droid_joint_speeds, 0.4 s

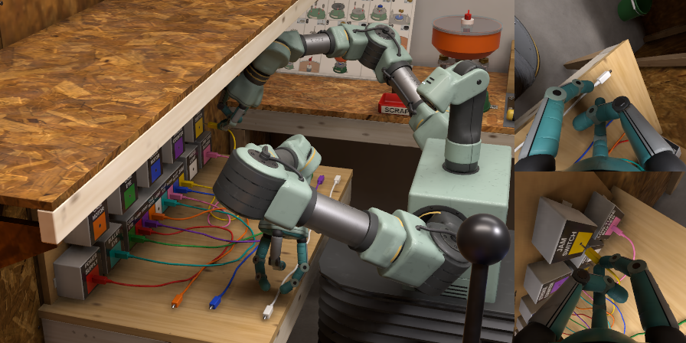R joints 131 44 -114 96 -110 83 26, 604 -264 136, 56 1 -83, -83 -2 -56, 13, tips 0 28 101, 7 3 143, -7 2 143. L joints 124 30 -106 134 -116 138 133, 322 242 43, 1 59 -81, 1 81 59, 29, tips 0 -28 102, 17 -10 146, -17 -10 146. Torso joints 46. Base. Camera -33 1433 846, 28 -86 -42, -95 -30 -1

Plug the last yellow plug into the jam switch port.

[-0.04, -0.04, 0.00, -0.05, 0.00, -0.01, 0.00, 1.00, 0.000, 0.000, 0.000, 0.000, 0.000, 0.000, 0.000, 0.000, 0.000, 0.00, 0.00, 0.00, 0.00, 0.00, 0.00, 0.00, 0.79, 0.000, 0.000, 0.000, 0.000, 0.000, 0.000, 0.000, 0.000, 0.000, 0.000, 0.000, 0.000, 0.000]
